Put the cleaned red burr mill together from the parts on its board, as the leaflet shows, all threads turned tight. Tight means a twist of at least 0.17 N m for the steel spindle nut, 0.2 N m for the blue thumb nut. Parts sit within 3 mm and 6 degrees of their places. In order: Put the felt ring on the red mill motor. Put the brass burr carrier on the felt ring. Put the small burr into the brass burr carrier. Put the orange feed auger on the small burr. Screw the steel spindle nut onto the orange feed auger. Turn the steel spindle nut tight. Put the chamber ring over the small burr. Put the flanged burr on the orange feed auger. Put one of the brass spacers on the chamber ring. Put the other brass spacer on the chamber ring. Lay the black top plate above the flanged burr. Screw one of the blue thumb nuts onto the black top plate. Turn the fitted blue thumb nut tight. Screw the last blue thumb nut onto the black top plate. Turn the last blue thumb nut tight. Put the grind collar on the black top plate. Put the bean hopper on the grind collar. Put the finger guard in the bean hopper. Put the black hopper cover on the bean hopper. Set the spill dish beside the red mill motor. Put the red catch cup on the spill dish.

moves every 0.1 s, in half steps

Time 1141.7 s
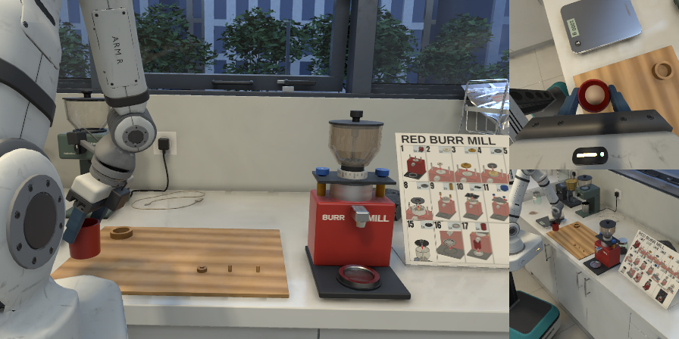C512 R424565410451586513527500596054e450434357

R598458514502530499500
R598462514502532499500
R587474513499534498500
R576486511499536498500
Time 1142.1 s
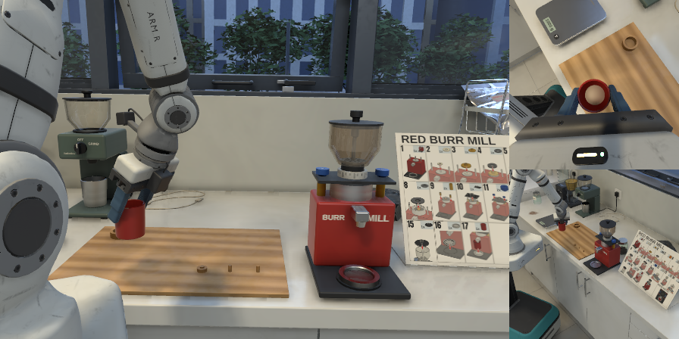C512 R444557413456586524549500587054e458430348

R575494507500536500500
R581498502500536500500
R593500498499536498500
R600500494499538498500
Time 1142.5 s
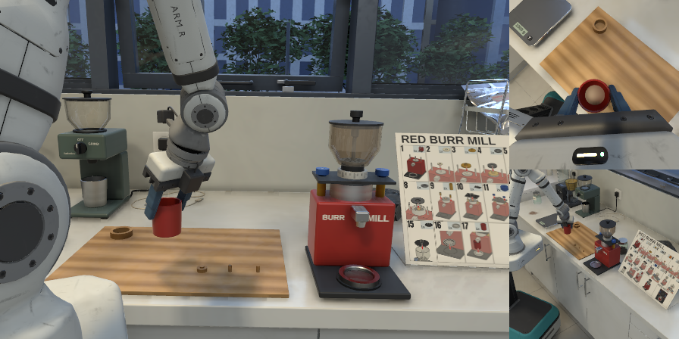C512 R462557413464586535570501571054e463429345

R607500489500536500500
R610500484502534499500
R612502483500532497500
R612500480499530498500
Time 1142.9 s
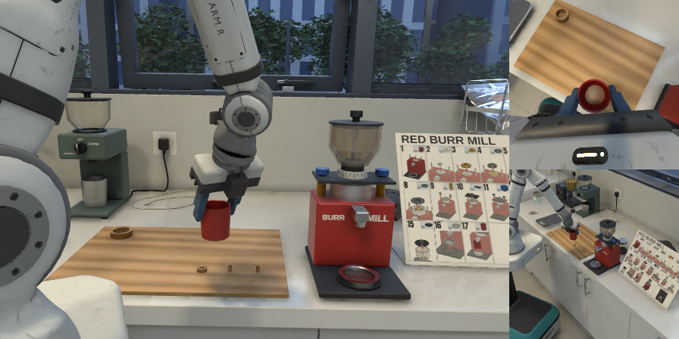C512 R485557410474586544586500551054e470430342

R612500477500528500500
R610502474500528500500
R605502475499530498500
R602504477499532498500
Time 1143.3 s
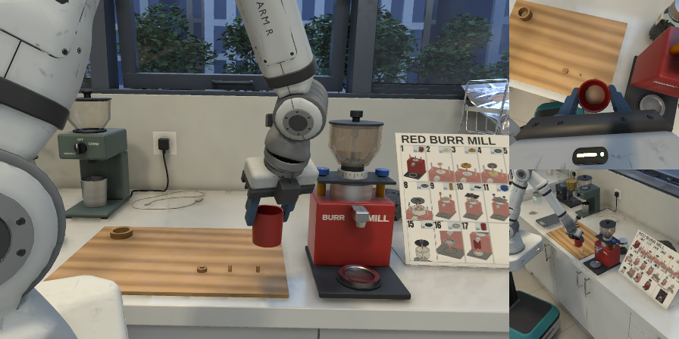C512 R509557405484586548595501531054e478431340

R604508476499534498500
R607516474499536498500
R607520474500534500500
R605526475500532500500
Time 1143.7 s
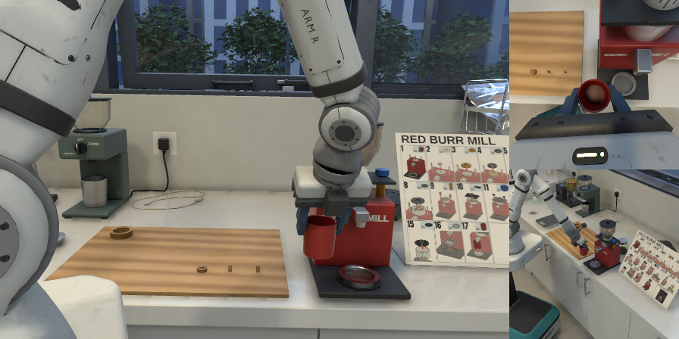C512 R531560400497587550600501505054e488435339

R596530485499532498500
R582532501500530497500
R553530524500518497500
R526528543500506500500
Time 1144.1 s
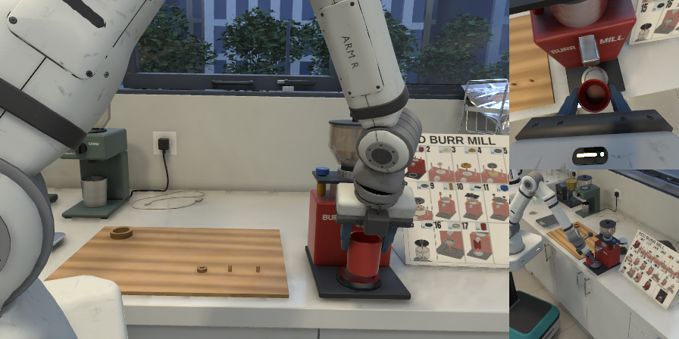C512 R549567399507587550599500486054e498441342

R508522552
R502518547
R498510527
hold
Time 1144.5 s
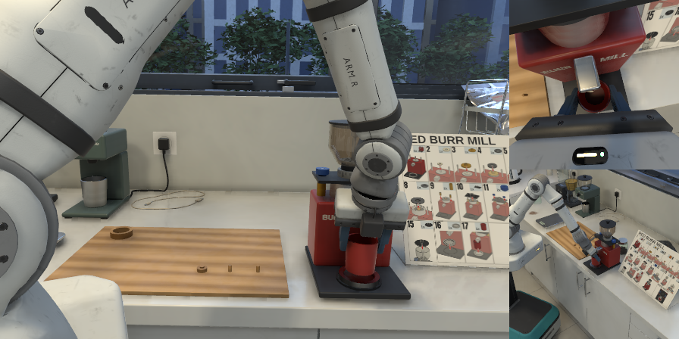C512 R550571409507587549599500485054e501446348

hold
R500498500
hold
R498506501
R497514500
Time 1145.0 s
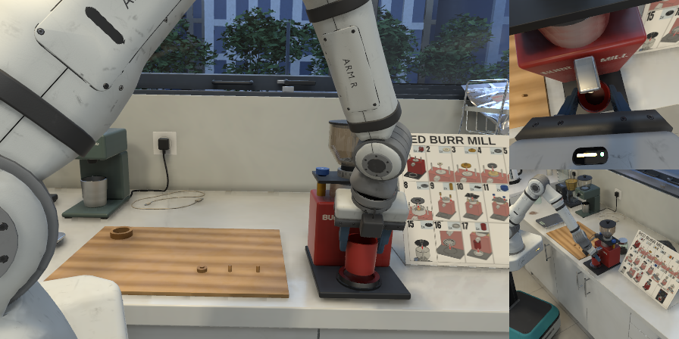C512 R550571409507587550599500485054e501446348

R499520498
R500518500
R500510500
hold
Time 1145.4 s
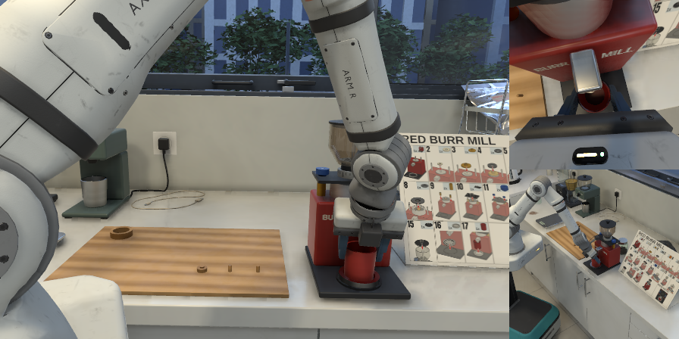C512 R550575409507587550599501485054e503448350

hold
R499500498500500500510
R500500500500500500509
hold
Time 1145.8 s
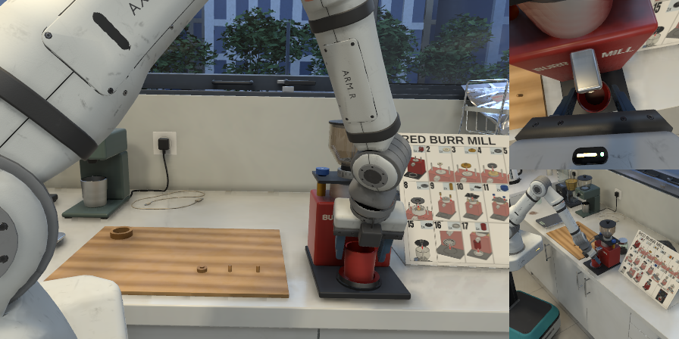C512 R550575409507587550599500485063e503448350

hold
hold
hold
R501484482
R500468462
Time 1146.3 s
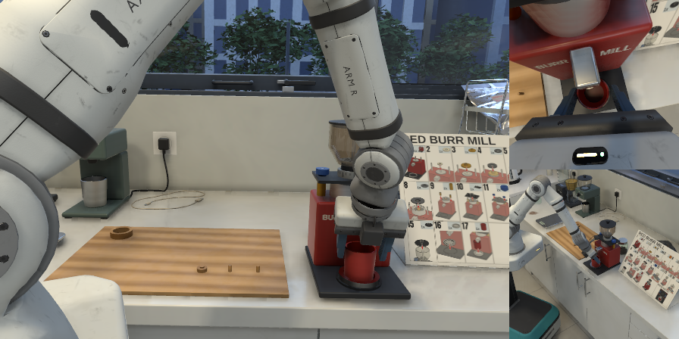C512 R550573406507587550599500485063e502447348

R498454440
R499444429
R500436423
R499432422
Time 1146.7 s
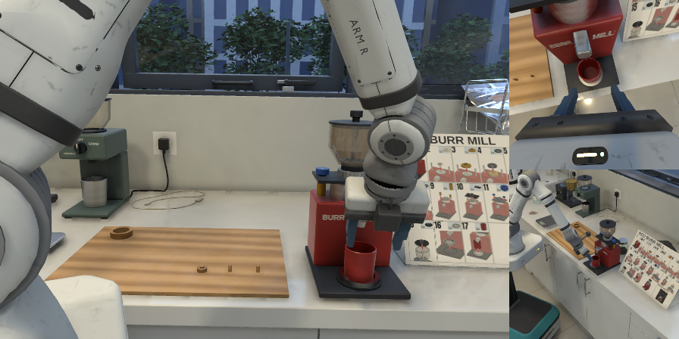C512 R550560391507586550599500485063e496438337

R499442434
R501456453
R501476476
hold
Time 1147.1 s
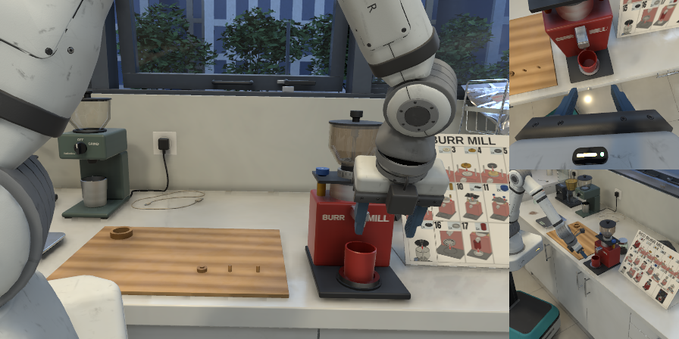C512 R550552382507586550599500485063e489433329

hold
hold
hold
hold
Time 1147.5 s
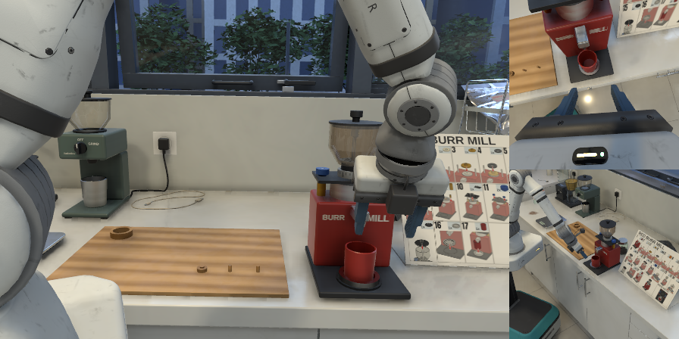C512 R550552382507587550599500485063e489433329

hold
hold
hold
hold
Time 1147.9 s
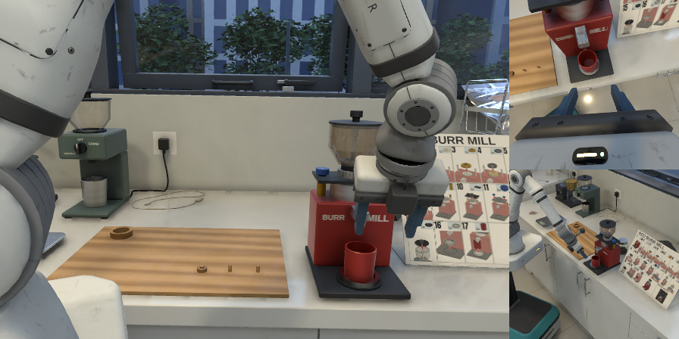C512 R550552382507587550599501485063e489433329

done
